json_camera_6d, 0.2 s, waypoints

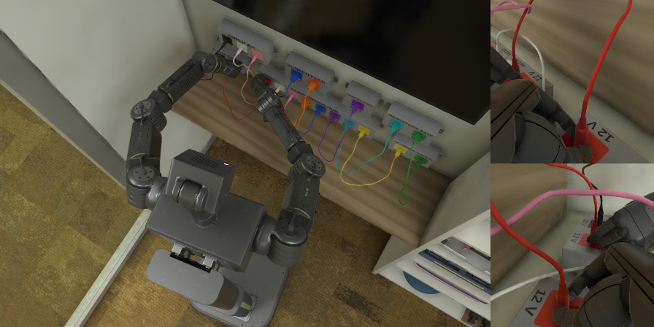R 75 -311 1710, 45 -43 79, -85 -47 23, 2, tips 15 30 104, 14 51 106, 6 38 53, -9 36 47, -18 35 43. L -45 -381 1745, 18 -48 86, -81 -57 -15, 4, tips 14 -28 104, 13 -52 105, 6 -37 59, -8 -34 52, -18 -34 47. Base. Camera 2504, -7 -34 -94
{"right": {"position": [0.075, -0.311, 1.710], "rotation": [-0.269, 0.776, 0.571, -0.854, -0.466, 0.231], "gripper": 0.002, "thumb": [0.015, 0.030, 0.104], "index": [0.014, 0.051, 0.106], "middle": [0.006, 0.038, 0.053], "ring": [-0.009, 0.036, 0.047], "little": [-0.018, 0.035, 0.043]}, "left": {"position": [-0.045, -0.381, 1.745], "rotation": [-0.562, 0.665, 0.491, -0.808, -0.568, -0.155], "gripper": 0.004, "thumb": [0.014, -0.028, 0.104], "index": [0.013, -0.052, 0.105], "middle": [0.006, -0.037, 0.059], "ring": [-0.008, -0.034, 0.052], "little": [-0.018, -0.034, 0.047]}, "base": [0.000, 0.000, 0.000]}

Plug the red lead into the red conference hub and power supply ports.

{"right": {"position": [0.078, -0.312, 1.712], "rotation": [-0.274, 0.774, 0.570, -0.849, -0.473, 0.234], "gripper": 0.006, "thumb": [0.015, 0.026, 0.104], "index": [0.013, 0.054, 0.106], "middle": [0.006, 0.038, 0.053], "ring": [-0.009, 0.036, 0.047], "little": [-0.018, 0.034, 0.044]}, "left": {"position": [-0.044, -0.383, 1.746], "rotation": [-0.562, 0.663, 0.495, -0.807, -0.569, -0.155], "gripper": 0.016, "thumb": [0.012, -0.020, 0.104], "index": [0.013, -0.059, 0.105], "middle": [0.006, -0.037, 0.060], "ring": [-0.008, -0.034, 0.054], "little": [-0.018, -0.033, 0.050]}, "base": [0.000, 0.000, 0.000]}
